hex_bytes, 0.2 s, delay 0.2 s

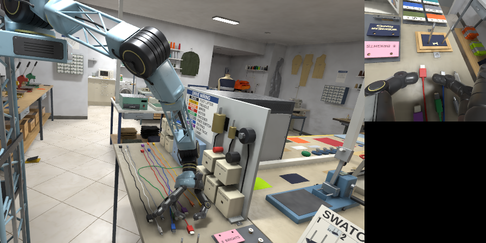R 88 526 654, 6 71 -70, -96 -14 -23, 30, tips 0 -27 158, 30 125 157, 0 26 160, -30 124 157. Base. Camera 565, 3 24 97, 99 -11 0

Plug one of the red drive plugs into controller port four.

7C27F084A800800800CDB800800800800800800800800800800800800800800800
